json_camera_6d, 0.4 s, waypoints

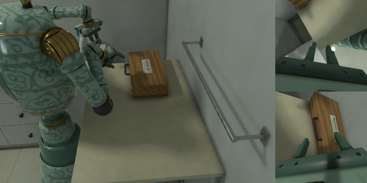R -113 -169 1296, 55 15 82, 72 -59 -37, 77. L -259 -299 1459, 25 81 53, -59 56 -58, 30. Base. Camera 805, -4 -80 -60
{"right": {"position": [-0.113, -0.169, 1.296], "rotation": [-0.425, -0.797, 0.430, 0.721, -0.585, -0.371], "gripper": 0.077}, "left": {"position": [-0.259, -0.299, 1.459], "rotation": [0.764, 0.168, -0.623, -0.593, 0.563, -0.575], "gripper": 0.030}, "base": [0.000, 0.000, 0.000]}

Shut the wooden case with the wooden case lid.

{"right": {"position": [-0.119, -0.186, 1.263], "rotation": [-0.385, -0.830, 0.404, 0.792, -0.521, -0.317], "gripper": 0.080}, "left": {"position": [-0.259, -0.299, 1.459], "rotation": [0.764, 0.169, -0.623, -0.593, 0.564, -0.575], "gripper": 0.030}, "base": [0.000, 0.000, 0.000]}
